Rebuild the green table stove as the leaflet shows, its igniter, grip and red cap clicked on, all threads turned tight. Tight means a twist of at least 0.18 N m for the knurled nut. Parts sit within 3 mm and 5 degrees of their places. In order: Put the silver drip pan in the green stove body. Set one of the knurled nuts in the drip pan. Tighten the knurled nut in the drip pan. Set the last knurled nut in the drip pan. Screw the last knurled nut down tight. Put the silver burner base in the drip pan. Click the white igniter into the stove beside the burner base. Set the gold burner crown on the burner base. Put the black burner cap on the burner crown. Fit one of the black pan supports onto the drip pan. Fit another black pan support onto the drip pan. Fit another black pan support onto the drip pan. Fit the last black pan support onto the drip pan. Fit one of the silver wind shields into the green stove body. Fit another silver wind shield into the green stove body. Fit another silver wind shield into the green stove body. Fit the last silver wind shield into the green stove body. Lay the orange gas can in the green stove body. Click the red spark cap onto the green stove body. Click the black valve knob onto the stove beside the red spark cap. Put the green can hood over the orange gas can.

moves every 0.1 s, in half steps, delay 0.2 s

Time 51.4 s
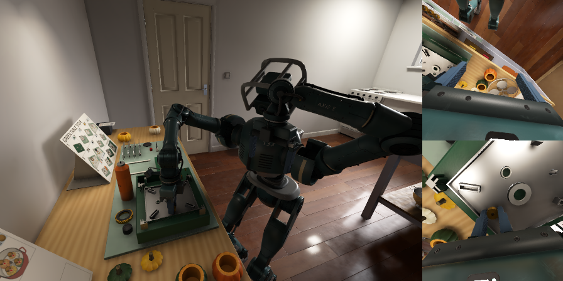C525 R471636382500600500507500600023e464566456 L548578375500600500569499427110e618542354

R502500499499532498500
R502500499499532498500
R502500499500532500500
R502500499498532501500
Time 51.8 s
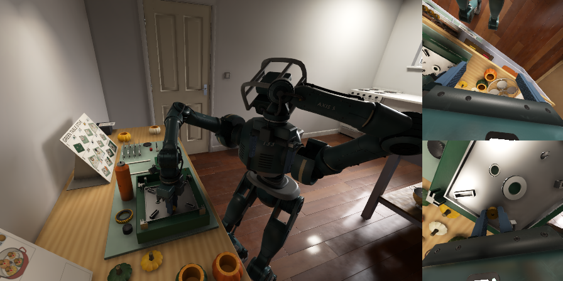C525 R471636382500600500532500595023e466564456 L548578375500600500569499427110e618542354

R502500499498532501500
R502498499499532498500
R502498499499532498500
R502498499500532500500
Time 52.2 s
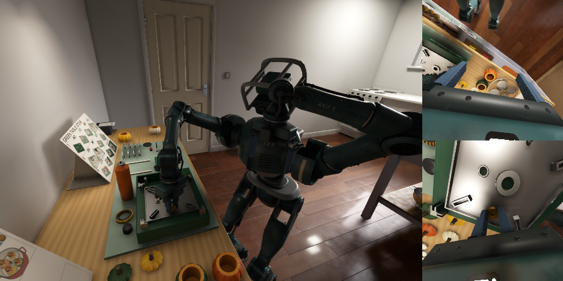C525 R471636383500600500554500584023e466563456 L548578374500600500569499427110e618542354

R502498499498532501500
R502498499498526501500
R502498499500518500500
R500500500500500500500
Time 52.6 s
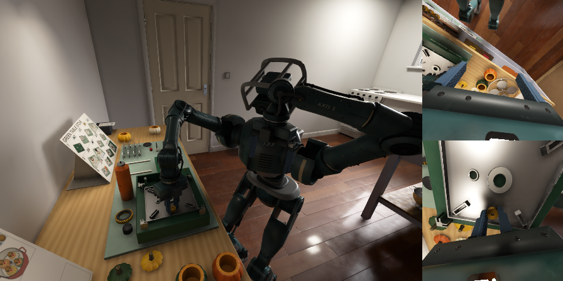C525 R471636383500600500572500569023e467561455 L548578374500600500569499427110e618542354

hold
hold
hold
hold
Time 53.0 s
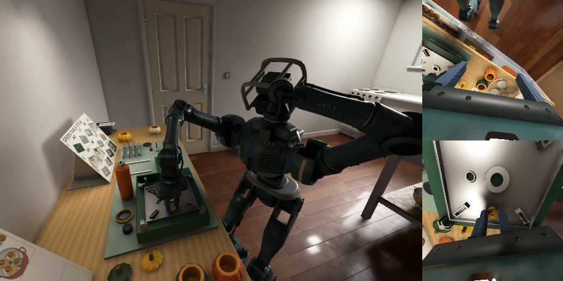C525 R471636382500600500575500566023e467561455 L548578374500600500569499427110e618542354

R500500500500498500510
R500500500500498500508
hold
hold
hold
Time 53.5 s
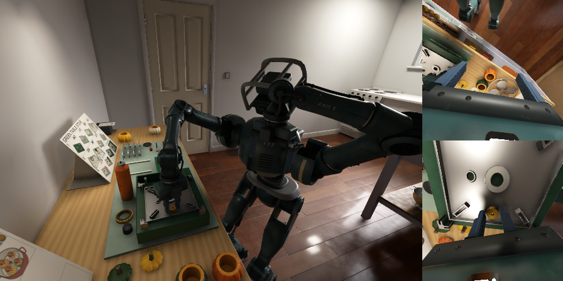C525 R471636382500600500575500566031e467561455 L548578374500600500569499427110e618542354

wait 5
R500490500
R498478501
R494474511
R490476527500498500500
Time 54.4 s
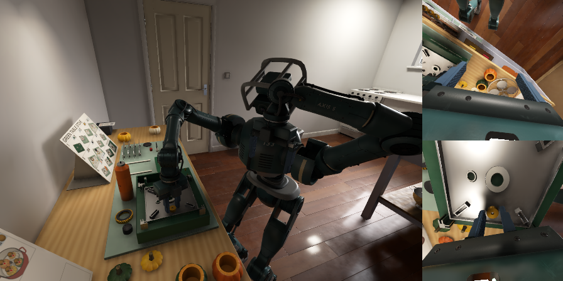C525 R471635382500600500575500567031e467561455 L548578374500600500569499427110e618542354

R483480545
R475484560500498500509
R467490577500496500500
R460492586500494500500
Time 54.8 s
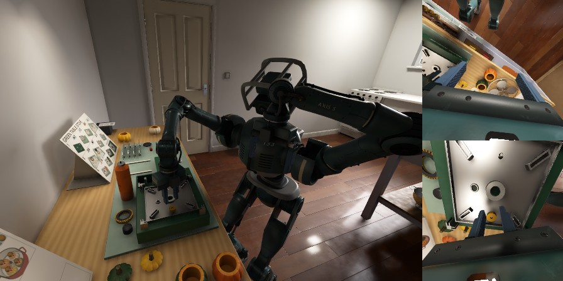C525 R468630390500600500574500567031e466558462 L548578374500600500569500427110e618542354

R454494592502494499500
R449496590502494499500
R443496588502494499500e477526590
R437496584500494500500e481532583
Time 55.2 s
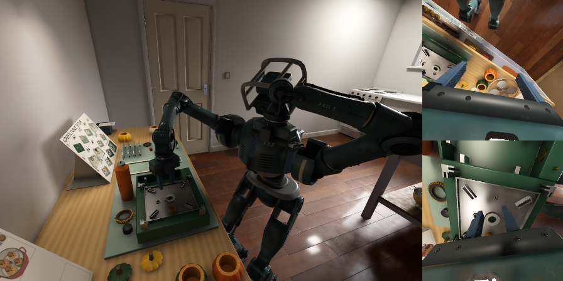C525 R458628409500600500571500571040e460557480 L548578374500600500569500427110e618542354

R430498578500494500500e488532574
R425500572503494501500e489540562
R420502565503496501500e490540551
R416508562500496500500e495528537
